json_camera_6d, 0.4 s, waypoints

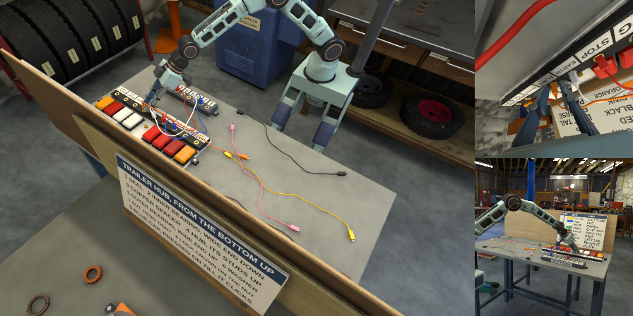R -355 -215 1103, -64 64 41, 41 75 -53, 28. Base. Camera 836, 3 -59 -81
{"arm": {"position": [-0.355, -0.215, 1.103], "rotation": [0.648, 0.168, 0.743, 0.408, 0.747, -0.525], "gripper": 0.028}, "base": [0.000, 0.000, 0.000]}

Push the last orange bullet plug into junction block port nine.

{"arm": {"position": [-0.348, -0.231, 1.086], "rotation": [0.643, 0.175, 0.746, 0.408, 0.746, -0.527], "gripper": 0.028}, "base": [0.000, 0.000, 0.000]}
